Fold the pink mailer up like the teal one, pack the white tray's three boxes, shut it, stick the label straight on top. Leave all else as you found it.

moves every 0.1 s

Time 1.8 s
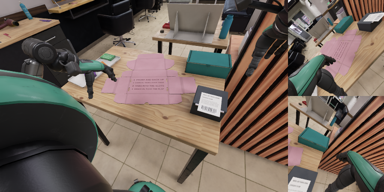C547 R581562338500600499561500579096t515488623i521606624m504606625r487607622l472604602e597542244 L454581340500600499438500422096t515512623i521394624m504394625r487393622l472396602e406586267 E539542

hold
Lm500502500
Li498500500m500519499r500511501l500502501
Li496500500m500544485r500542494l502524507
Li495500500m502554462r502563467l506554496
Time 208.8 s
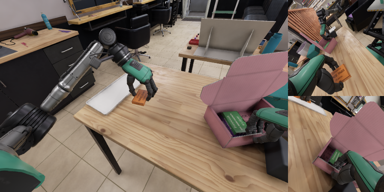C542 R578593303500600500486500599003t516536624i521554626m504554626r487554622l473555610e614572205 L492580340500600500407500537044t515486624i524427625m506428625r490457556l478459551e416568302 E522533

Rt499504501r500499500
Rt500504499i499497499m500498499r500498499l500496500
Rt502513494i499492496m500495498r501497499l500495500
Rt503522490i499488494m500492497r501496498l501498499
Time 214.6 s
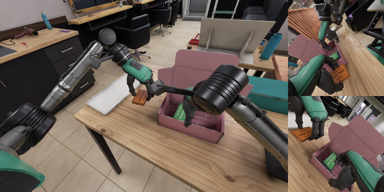C542 R531581316498600500522500598056t515511624i521582625m504582625r488583622l472586610e587579251 L492580340500600500407500537044t515486624i524427625m506428625r490457556l478459551e417568302 E522533

R546486483501495504500
R548489482501495504500t500499500
R548489482500494504500e533496460
R548488482500494504500
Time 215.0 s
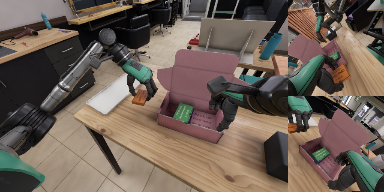C542 R551576309491600501514500599063t515508624i521585625m504586625r488586621l473588609e601579236 L492580340500600500407500537044t515486624i524427625m506428625r490457556l478459551e416568302 E522533

R547488482500494505500
R545489483501495505500
R541490485501495504500
R533492488500496502500
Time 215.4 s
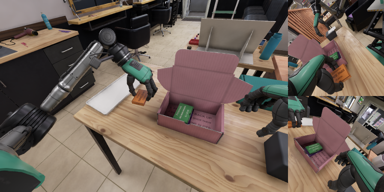C542 R569571302484599501505500600063t515508624i521585625m504586625r488586621l473588609e610576220 L492579340500600500407500537044t515486624i524427625m506428625r490457556l478459551e416568302 E522533

R524495491500498502500
R513497495500499501500 L499500500i499506500m501507498
hold
hold
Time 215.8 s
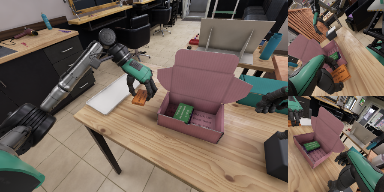C542 R576569299483598501503499600063t515508624i521585625m504586625r488586621l473588609e611575214 L492580340500600500407500537044t515486624i524427626m507428625r490457556l478459551e416568302 E522533

hold
R500500500
hold
L502499499
L512500497
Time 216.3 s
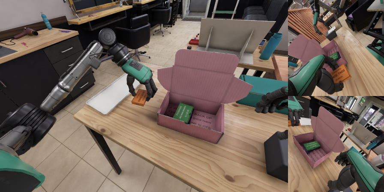C542 R576570299483599501503500600063t515508624i521585625m504586625r488586621l473588609e612575215 L492579340500600500407500537044t515486624i524428626m507428625r490457556l478459551e416568302 E522533

L525501494500501500500
L535502491500502500500
L539502489500503500500
L540502489
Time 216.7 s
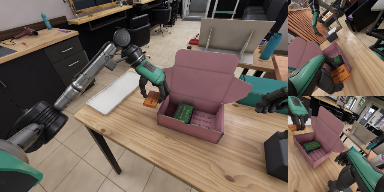C542 R575570299483599501503500600063t515508624i521585625m504586625r488586621l473588609e611575215 L505580337500600500408500539044t515486624i524428626m507428625r490457556l478459551e425570305 E522533

L540502489500502500500
L540502489
L540503490
L539507491
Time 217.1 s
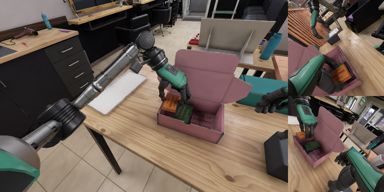C542 R576570299483599501503500600063t515508624i521585625m504586625r488586621l473588609e611575215 L522582333499600500409499541044t515486624i524428626m507428625r490457556l478459551e438571308 E522533

L536512492
L523522495
L510530499
L502529501
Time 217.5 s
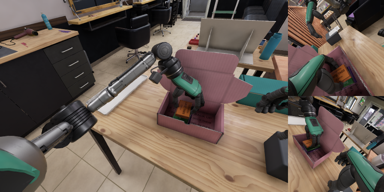C542 R575570299483599501503500600063t515508624i521585625m504586625r488586621l473588609e611575215 L532590331499600500409499541044t515486624i524428626m507428625r490457556l478459551e444573307 E522533

L500521500
L500510499
L499503500t502488499
L499502500
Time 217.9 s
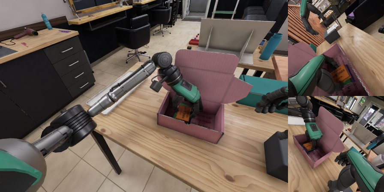C542 R576570300483599501503500600063t515508624i521585625m504586625r488586621l473588609e611575215 L533595331500600500409500541044t515486624i524428626m507428625r490457556l478459551e444575306 E522533

hold
L500500500500500500500
hold
hold
hold
L500500500
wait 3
Lt501488499
Lt500494500i500502499m500503499
L499502500t500501500i500499500m500499500
hold
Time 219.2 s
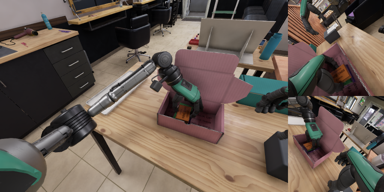C542 R576570300483599501503500600063t515508624i521585625m504586625r488586621l473588609e611575215 L533595331500600500409500541046t516488625i524427626m507427625r490457556l478459551e444575306 E522533

L499502500t500501500i500498500m500498500
Lt500502500i500498500m500498500
Lt500503500i500497500m500497500
Lt500507500i500489500m500491500r500500503l501502502
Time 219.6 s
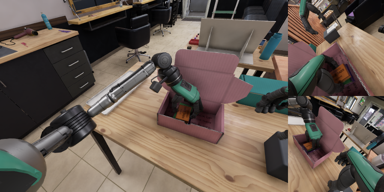C542 R576570299483599501503500600063t515508624i521585625m504586625r488586621l473588609e611575215 L533596331500600500409500541051t516490625i524424626m507425625r490457556l478459551e444576305 E522533

Lt500504500i500491500r500502506l501502505
Lt500501500i500494499m499494500r500501503l501502505
Lt500497500i500499499r500502505
L500498500r500501504l500500502
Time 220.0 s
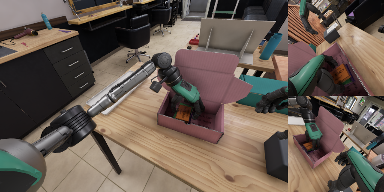C542 R576570299483599501503500600063t515508624i521585625m504586625r488586621l473588609e611575215 L533596331500600500409500541062t516493625i524416625m506416625r490459561l479461556e444576305 E522533

L500495499r500502503l500500502
L498484498r500500502
L495470497t499500500i500499500m500499500r500500502l501500502
L483464500t499501500m500498500
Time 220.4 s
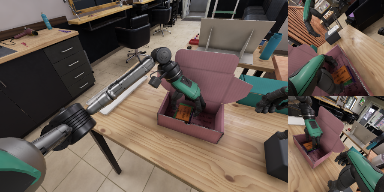C542 R576570299483599501503500600063t515508624i521585625m504586625r488586621l473588609e611575215 L532589330500600500409500541061t515491625i524416625m506416625r490460565l479461558e443574307 E522533

L468468504l500500501
L456479509
L450489513
L449495514499498500500
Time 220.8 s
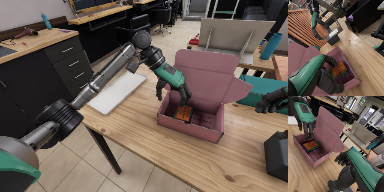C542 R576570300483599501503500600063t515508624i521585625m504586625r488586621l473588609e612575215 L516580334500600501409500540062t515492625i524415625m506414625r490460566l478461559e433571307 E522533

L450496513498494500500
L460494510498489500500
L475492505498485500500
L487492501497482500500
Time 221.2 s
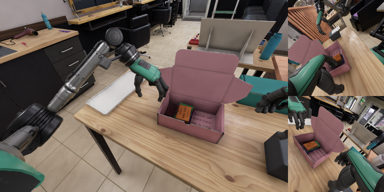C542 R576570299483599501503500600063t515508624i521585625m504586625r488586621l473588609e612575214 L499577337501600498404502527063t515492625i524415625m506414625r490460566l478461559e420570302 E522533

L492492500496481500500
L493492500497481500500
L494491500497481500500
L493491499497481500500
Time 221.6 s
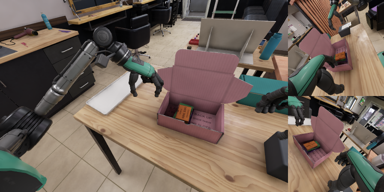C542 R576570299483599501503500600063t515508624i521585625m504586625r488586621l473588609e611575215 L496574337503600494400503499063t515492625i524415625m506414625r490460566l478461559e413569299 E522533

L493492499497481499500
L493492499497482499500
L493492499497482500500
L493492499497481500500
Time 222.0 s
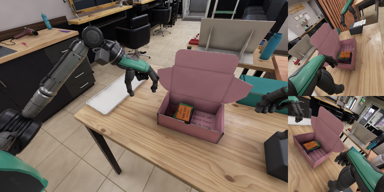C542 R576570299483599501503500600063t515508624i521585625m504586625r488586621l473588609e612575215 L493571337505599491404503472063t515492625i524415625m506414625r490460566l478461559e408568297 E522533

L493492500497481499500
L494491499497481499500
L493491499497481500500
L493492499497482500500
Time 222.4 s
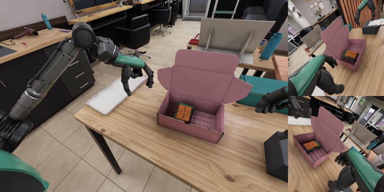C542 R576570299483599501503500600063t515508624i521585625m504586625r488586621l473588609e612575215 L491567336509599489416502446063t515492625i524415625m506414625r490460566l478461559e404566294 E522533

L494493499497483500500
L495494499498486499500
L496494500499489500500
L498497500499494500500
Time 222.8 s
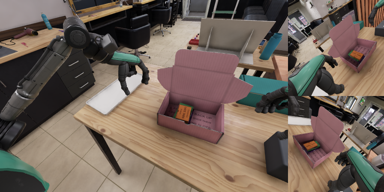C542 R576570299483599501503500600063t515508624i521585625m504586625r488586621l473588609e612575215 L489565336512599488429501430063t515492625i524415625m506414625r490460566l478461559e401564293 E522533

hold
L500500499
L500500499500500500500
hold
hold
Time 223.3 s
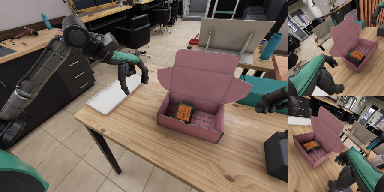C542 R576570299483599501503500600063t515508624i521585625m504586625r488586621l473588609e611575215 L488565336513599488430500428063t515492625i524415625m506414625r490460566l478461559e401564293 E522533

L500499500
Rt500498500i500504501m500502500r500498500
Rt500491501i501508501m501507501r500483495l501492501
Rt500485500i502516500m502514501r501460475l504466494
Rt501484498i502515498m502517500r502460456l507452471
Rt501489498i501510498m502513499r499476455l505465452
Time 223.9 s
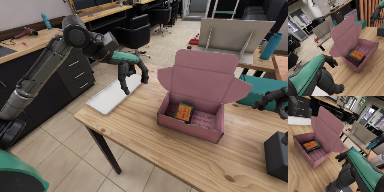C542 R576570299483599501503500600093t515493624i523602625m505600626r489546595l477551601e612575215 L488564336513599488430500428063t515492625i524415625m506414625r490460566l478461559e401564293 E522533

Rr501494473l501488460
Rl500501481
Rr501501497
R500499500r501500498l501500498
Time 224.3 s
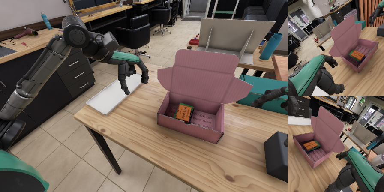C542 R576570299483599501503500600096t516488623i523606624m507606625r490540568l479539561e612575215 L488564336513599488430500428063t515492625i524415625m506414625r490460566l478461559e401564293 E522533

R500494500r500500498l500500498e501493499 L500495499e498492499
R500487499r500500499e501484496 L499487499e497484498
R500479499e501475494 L499479499e498477496
R499475499e500471495 L499474499e500475496
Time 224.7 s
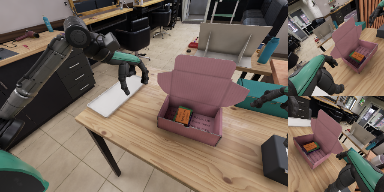C541 R576569301483599501503500600096t516488623i523606624m507606625r490540566l478539560e613574215 L489564338513598488430500428063t515492625i524415625m506414625r490460566l478461559e401563295 E522533

R499471499501500500500e500469497 L500471499e502473498
R500475499e500472496 L500474500e501476497
R500479500500500500500e499475496 L500479500e501478497
R500481501e498476497 L500481500e501479496
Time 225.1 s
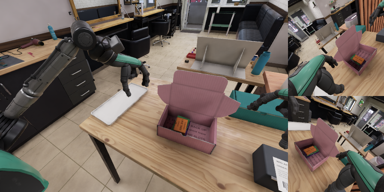C539 R578569305483599502503499600096t516487623i523606624m507606625r490540566l478539560e614573218 L491564342513598488430500428063t515492625i524415625m506414625r490460566l478461559e404563298 E522533

R500479500e498475497 L500480500e501479496
R500479500e499475497 L500478500e501478497
R500479500e499476497 L500479500e501478497
R500480500e498477497 L500480500e501479497
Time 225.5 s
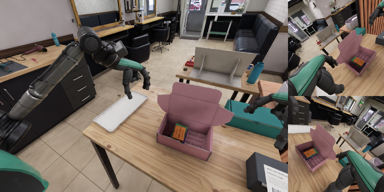C537 R579570309483599502504499600096t516487623i523606624m507606625r490540566l478539560e615573221 L492565345513599488430500428063t515492625i524415625m506414625r490460566l478461559e406564301 E522533

R500481500e498477497 L500481501e501479496
R500481500e499476497 L500481501e501479497
R500482500499500500500e499477497 L500482500e501480497
R501487500e498479495 L500488500e499481495
